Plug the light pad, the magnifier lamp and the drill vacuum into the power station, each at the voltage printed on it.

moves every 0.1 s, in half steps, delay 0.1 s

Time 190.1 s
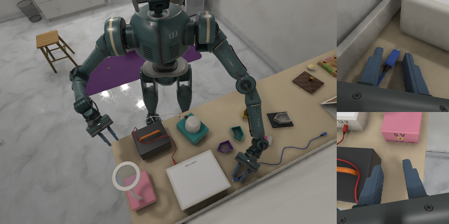C560 R428695323546571447425500434030e370677416 L576741286447553434431520570016e588667380

hold
hold
hold
hold
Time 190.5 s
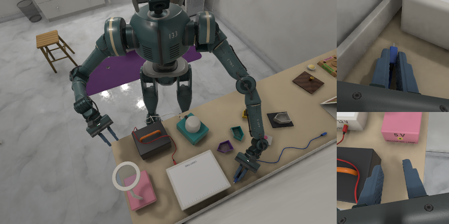C560 R428695323546571447425500434030e370677416 L576741285448553433431521570011e588667380

hold
L496468497e532456502
L490430497500498500500
L469412488502492502500
L438430481504488503500
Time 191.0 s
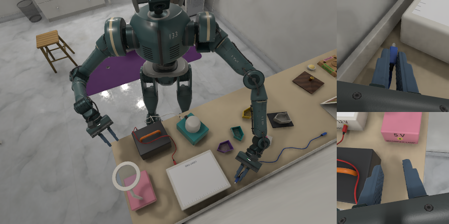C560 R428695323546571447425500434030e370677416 L571728284450553432429520567011e596655381

L415440470503484505500
L410450467503482505500
L402452466503482507500
L408454465503480505500
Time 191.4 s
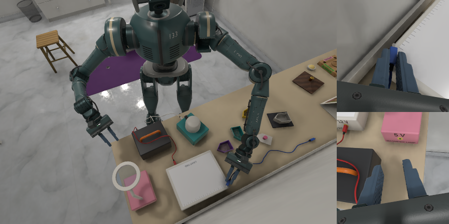C560 R428695323546571447425500434030e370677416 L555719278457554427421516559011e595647378

L408454465503480507500
L410456467503480507500
L410456467503480505500e448482464
L410454467503480505500e441480463
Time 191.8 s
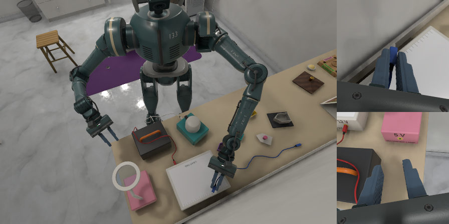C560 R428695323546571447425500434030e370677416 L536709270466554423412512547011e586642371

L408454467503480507500e432478464
L408452465501480506500e426484465
L410456467501480504500
L410454467501480504500
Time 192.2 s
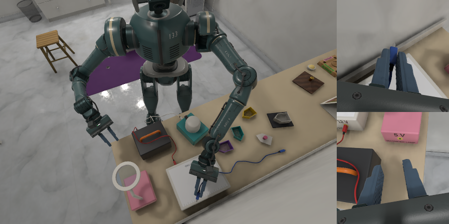C560 R428695323546571447425500434030e370677416 L517700263476554420406508534011e570638363

L410452467501480506500
L411454469501482506500
L434468479501486504500
L471486490
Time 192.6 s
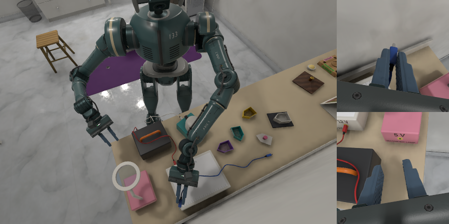C560 R428695323546571447425500434030e370677416 L499691257484555418402504522011e551636359

hold
hold
hold
hold
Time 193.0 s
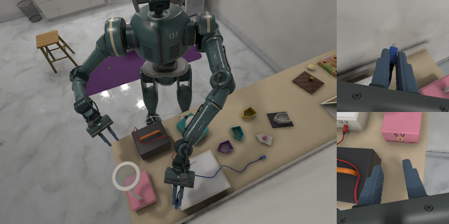C560 R428695323546571447425500434030e370677416 L499690257484555418402504521011e551636359

L483464508
L466428515
L457410518
L455412520
